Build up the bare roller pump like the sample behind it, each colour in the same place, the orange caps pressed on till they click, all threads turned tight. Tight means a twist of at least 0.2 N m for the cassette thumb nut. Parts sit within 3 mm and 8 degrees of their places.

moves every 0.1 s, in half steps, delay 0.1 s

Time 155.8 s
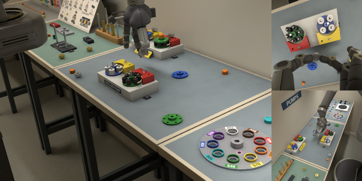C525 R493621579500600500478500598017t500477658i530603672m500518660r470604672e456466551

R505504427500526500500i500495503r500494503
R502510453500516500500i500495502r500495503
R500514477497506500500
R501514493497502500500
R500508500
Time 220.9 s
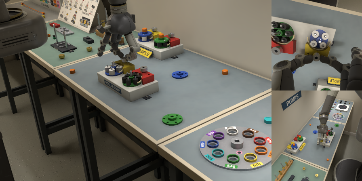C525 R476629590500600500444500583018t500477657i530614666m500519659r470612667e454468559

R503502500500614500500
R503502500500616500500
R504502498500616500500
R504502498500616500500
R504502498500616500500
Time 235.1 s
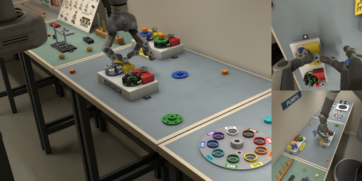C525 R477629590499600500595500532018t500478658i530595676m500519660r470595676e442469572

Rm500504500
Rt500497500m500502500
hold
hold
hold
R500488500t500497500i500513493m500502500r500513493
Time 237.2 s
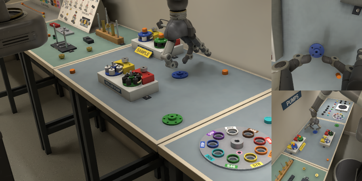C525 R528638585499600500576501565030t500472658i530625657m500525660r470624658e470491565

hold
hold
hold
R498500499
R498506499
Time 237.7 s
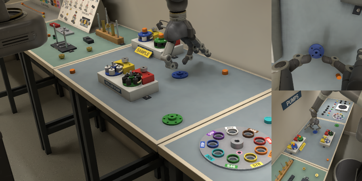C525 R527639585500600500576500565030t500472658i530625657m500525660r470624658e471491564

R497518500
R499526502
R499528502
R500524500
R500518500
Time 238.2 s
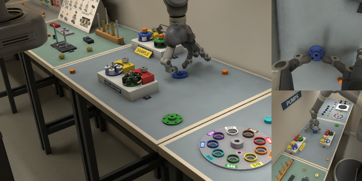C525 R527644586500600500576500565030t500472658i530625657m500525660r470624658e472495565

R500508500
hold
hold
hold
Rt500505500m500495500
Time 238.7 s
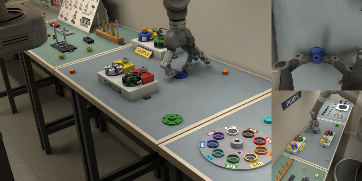C525 R527646586500600500576500565030t500472658i530625657m500525660r470624658e473497566

hold
Rt500505500m500495500
Rt500504500m500495500
Rm500495500
Rt500499500m500499500
R500502500t500500498i500498501m500497498
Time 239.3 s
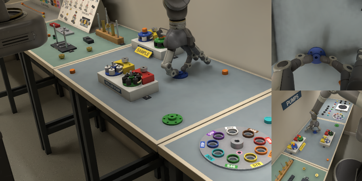C525 R527646586500600500576500565019t500477658i530625657m500519661r470624658e473496566

Rt500501498i500494505m500496497r500498502
Rt500503499i500493506m500495498r500496504
Rt500503499r500495504
Ri500493505r500496504
Ri500494505r500496503
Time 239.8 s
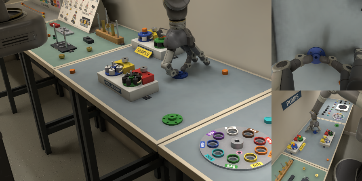C525 R527646586500600500576500565018t500476658i530618663m500518659r470619662e473497566

Ri500494504
R500496500
R500486500
R491462498500494500500
R476432498500484500500t500505499i500497502m500494498
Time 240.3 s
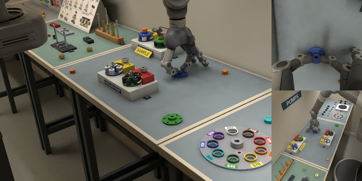C525 R527644586500600500575500566018t500477658i530611668m500518660r470611668e473496565

R450412498500470500500t500505498i500495503r500503498e452416487
R421406496500454500500t500506498i500494504m500493497r500502499
R400418497500440500500i500493504m500491496r500500499
R387444497499430502500t500506497i500493504m500490495r500498501
R380470496499426502500t500507497i500493503m500489495r500496503
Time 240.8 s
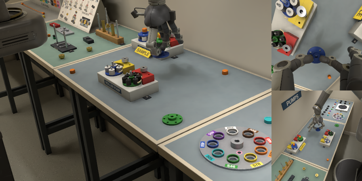C525 R507622585501600501543499590017t500477658i530604672m500518660r470611668e459473559

R378488495499426502500i500494503r500492505
R381498495499428502500
R386500496499430502500i500497502r500497502
R400502497499438502500i500497501r500497502
R423504497499452502500
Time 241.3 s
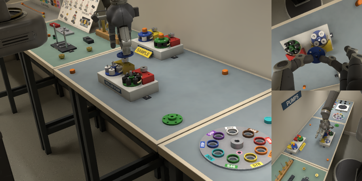C525 R475619583501600501475500597017t500477658i530597676m500518660r470605672e447460554

R450508498499470502500r500499500
R476514498499486502500
R490514500r500500499
R497510500r500497501
R500504500500500500500r500495502
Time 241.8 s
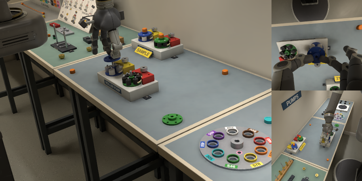C525 R465622583500600500456500590017t500477658i530594676m500518660r470602673e444460556

Rr500494503
hold
hold
R501498498502508501500
R501496498502514504500
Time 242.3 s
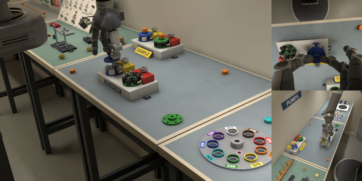C525 R466622583500600500457500590017t500477658i530594676m500518660r470596676e444460557

R503496500502516504500
R502496501502516501500
R500498500500510500500
hold
hold
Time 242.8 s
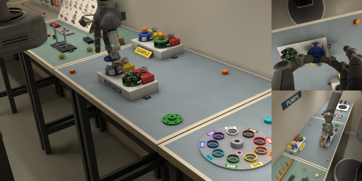C525 R466621583498600501468498595017t500477658i530594676m500518660r470596676e445460555

R500508500502504501500
R500514500500508500500
R500516500
R499514502
R500514500
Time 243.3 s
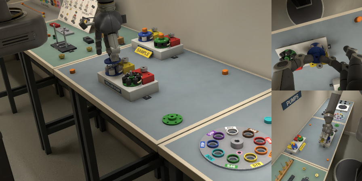C525 R466624583498600501472498596017t500477658i530594676m500518660r470596676e446461557

R501516498
R500518500
R500516500
R500512500
R500508500
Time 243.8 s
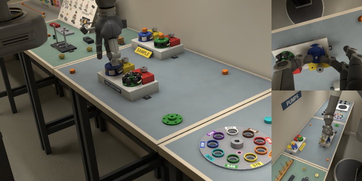C525 R466629583498600501471499596017t500478658i530594676m500518661r470596676e449465560

R500504500
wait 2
Rt500503498m500494497r500499500
Rt500499500m500499500r500501500
Rt500498500m500502500r500501500
Rt500497500m500503500
Rt500496500m500505500r500499500
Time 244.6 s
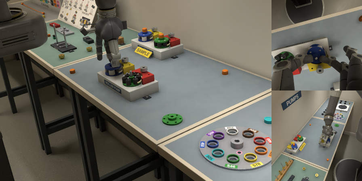C525 R466630583498600501471498596018t500477658i530594676m500518660r470597676e450466560

Ri500514493m500505500r500513492
Ri500520489r500520488
Ri500517490r500522486
Rt500500499i500515490r500516489
Ri500511492r500510492
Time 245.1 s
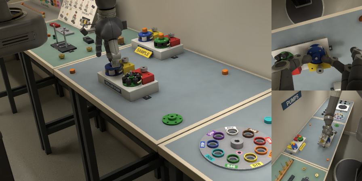C525 R466630583498600501471498596027t500473658i530612666m500524661r470616664e450466560

R501494498i500510493
R501482498
R505470491500504500500t500499501i500503497m500502500r500502498
R513464477500512500500r500501499
R527472453500526500500i500502498
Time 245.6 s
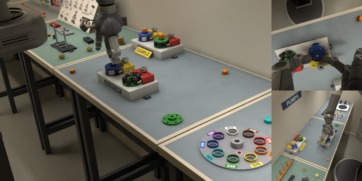C525 R467625582499600501474498596028t500473658i530622659m500525661r470624657e448463558

R544486425500540500500t500499500i500505496
R557498407499552502500
R562500396500558500500i500503497
R565500390500560500500
R566500389498560499500
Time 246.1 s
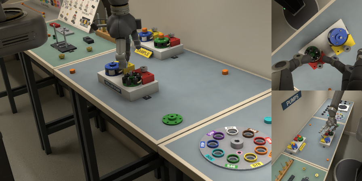C525 R481622558499600502518498598030t500472658i530625656m500526661r470624657e452460543

R566500389497558500500
R566500392497558500500e522510456
R566500392498560499500e522514459
R565502390498560499500
R562512394497558500500
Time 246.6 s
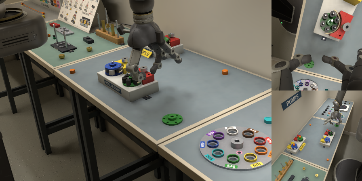C525 R499622528500600501569499572030t500472658i530625656m500526661r470624657e460462528

R561530398497556500500
R552550416498546499500
R535568441498532499500
R520562465498518499500
R507542488
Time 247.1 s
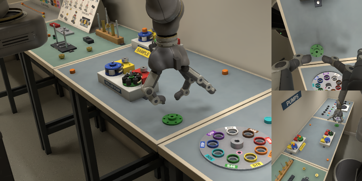C525 R513635505499600500593501537030t500472658i530625656m500526661r470624657e473474518

R503520500500502497500
R499506502
hold
hold
hold
R499512502500498500500
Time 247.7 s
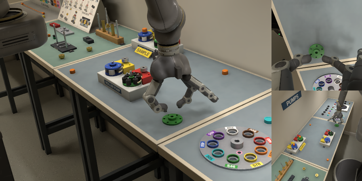C525 R513638505500600500594500535030t500472658i530625656m500526661r470624657e476478516

R500524503
R500530503
R499526502
R498520499
R500512500
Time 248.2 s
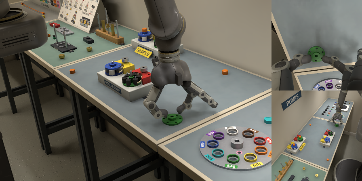C525 R513644505500600500593500536030t500472658i530625656m500526661r470624657e479483515

R500506500
R500502500
hold
Rt500504500m500495499
Rt500505500m500494499
hold
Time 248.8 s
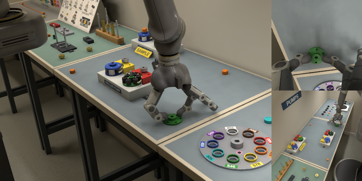C525 R513646505500600500593500536029t500473658i530625656m500525660r470624657e480484515

Rt500504500m500495500
Rm500495500
Rt500498500m500499500
Rt500500499i500497502m500497498r500498502
Rt500501498i500493506m500496497r500494505
Rt500504498i500493506m500495498r500493506
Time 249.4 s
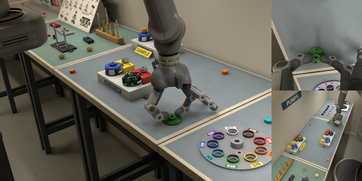C525 R513646505500600500593500536019t500476658i530623658m500519660r470624658e480484515

Ri500494505r500494505
Ri500492506r500494505
Ri500492506m500495498r500494504
Rt500505498i500492505m500494498r500495504
R500500500i500492505m500493497r500495503
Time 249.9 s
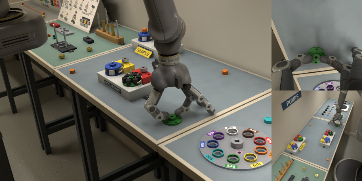C525 R513646505500600500593500536018t500477658i530612667m500518659r470613666e480484515

R499492502t500506498i500492505m500492497r500494504
R498478506t500506497i500492505m500491496r500496503
R488448521500508500500t500507497i500492504m500490496r500494504
R476420540500518500500
R462410567500530500500i500495502r500499501
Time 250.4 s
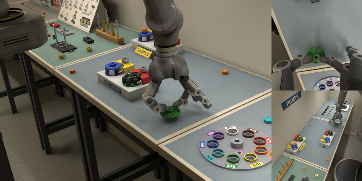C525 R511638508500600500595500531018t500477658i530600674m500518660r470607671e477479517

R450414588499540502500i500496502r500499500
R444434599499544502500
R440456603499544502500
R440476603499546502500r500496502
R441490606502546501500r500495503
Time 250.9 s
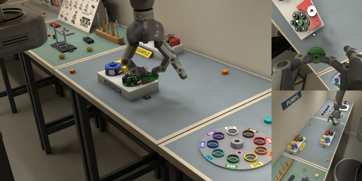C525 R497619533501600500600499493018t500477658i530595676m500518660r470604672e457462538

R442500602502544501500
R450502585499538502500e457502570
R464506561500526503500e470506553
R482514532502514501500
R494516511
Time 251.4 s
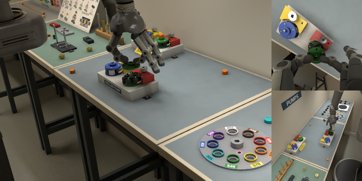C525 R484620556500600500592500460018t500477658i530595676m500518660r470599675e444460557

R499510502
R499504502
hold
hold
hold
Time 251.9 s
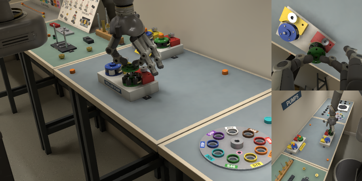C525 R483622556500600500591500459018t500477658i530595676m500518660r470599675e445462558

R500506500500502500500
R499514502
R500514503
R502512501
R498514499
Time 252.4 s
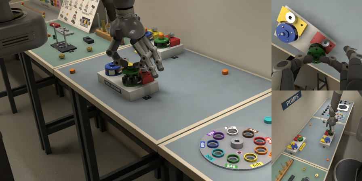C525 R483625557500600500591500458018t500477658i530595676m500518660r470599675e447463559

R498516499
R500516500
R500516500
R500512500
R500508500
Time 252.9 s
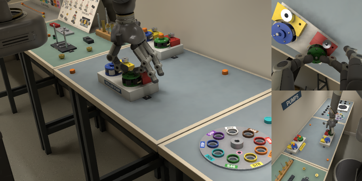C525 R483629556500600500591500458018t500477658i530595676m500519660r470599675e451466559

R500504500
hold
hold
Rt500503499m500494498
Rt500501500m500499500
Rt500498500m500502500
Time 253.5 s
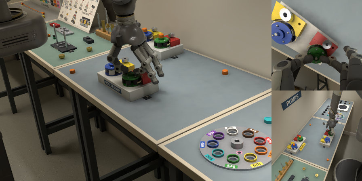C525 R483630557500600500591500458018t500477658i530595676m500518660r470599675e452467558

Rt500497500m500503500
Rt500495500m500505500
Rt500497500i500511494m500505500r500510494
Ri500519489m500503500r500515491
Ri500520488r500515490
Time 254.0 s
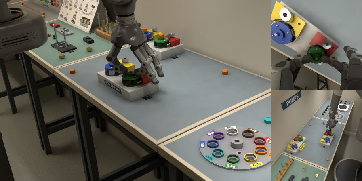C525 R483630557500600500591500458026t500473658i530597675m500523660r470601674e452467558

R500494500i500518488r500512491
R500482500t500501500i500511492r500509493
R494470508t500502500i500509493m500499500r500510491
R483464517r500507494
R464472532
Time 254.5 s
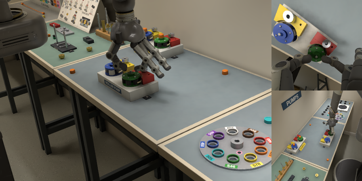C525 R483626557500600500591500458027t500474658i530622659m500524660r470621661e449464559

R443488552
R427498569
R416500579
R413500584
R413500584
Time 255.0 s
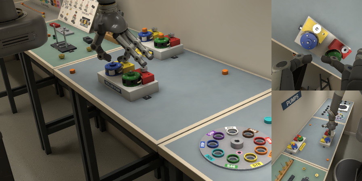C525 R466622572500600500591500458025t500475658i530625657m500523660r470625657e433460567

R413500584
R413500584
R411500582
R411502582
R415512581
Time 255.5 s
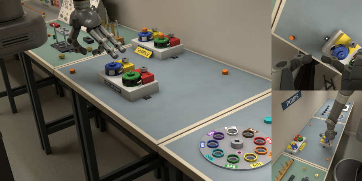C525 R442622595500600500591500458025t500475658i530625657m500523660r470625657e411461578

R420530577
R434550563
R455564543
R476558524
R493538509
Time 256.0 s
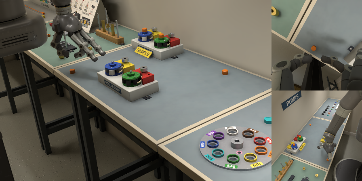C525 R422633614500600499591500458025t500475658i530625657m500523660r470625657e396471590

R499516502
R500504500
hold
hold
R502512501
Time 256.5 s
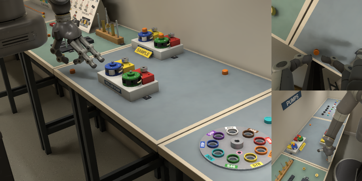C525 R421638615500600500591500458025t500475658i530625657m500523660r470625657e398475593

R500524503
R500528503
R502528501
R500522500
R500514500
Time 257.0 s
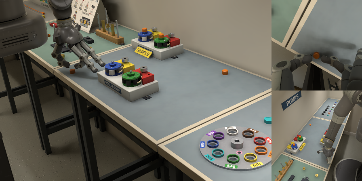C525 R421644616500600500591500458025t500475658i530625657m500523660r470625657e402480597

hold
hold
hold
R501500498t500504500m500495500
hold
Rt500504500m500495500
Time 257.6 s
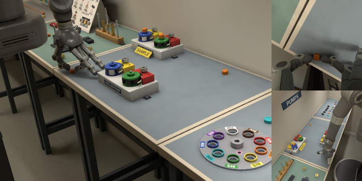C525 R421646616500600500591500458023t500475658i530625657m500522660r470625657e403481597

Rt500504500m500495500
Rm500495500
Rt500504500m500495500
Rt500500499m500498499
Rt500502497i500498502m500495497r500496503
Rt500504496i500493506m500493495r500493506
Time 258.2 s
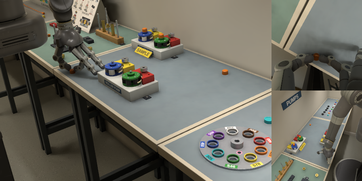C525 R421646616500600500591500458013t500479659i530625657m500516661r470625657e403481597

Ri500491507m500493496r500493506
Rt500506497i500492507m500492496r500492506
Ri500492506r500492506
Ri500492506r500492506
Ri500492505r500492505
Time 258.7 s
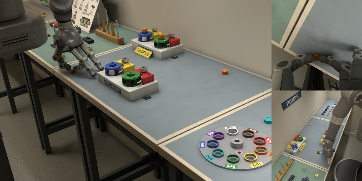C525 R421646616500600500591500458014t500479658i530615665m500516660r470614665e403481597

Ri500492505r500492505
R500494500i500493504r500492505
R501484498i500493504r500492505
R509462492500498500500i500494503r500493504
R525434482500494500500
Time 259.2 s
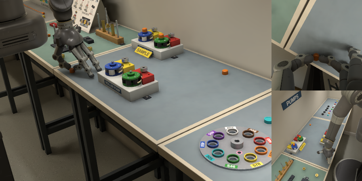C525 R421644615500600500591500458014t500479658i530603672m500516660r470603673e403480597

R550414463500488500500i500496502
R575406445500484500500i500496502r500498501
R593416431500480500500
R602438423497476500500
R607464421497476500500e562474455
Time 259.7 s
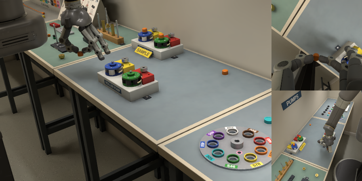C525 R437622604500600501595500470014t500479658i530597676m500516660r470598675e407462580

R605488423498478499500e572490465
R595500430498480499500e572500471
R575504442500484500500e560504476
R550506463500488500500e543506488
R525514482e527510501
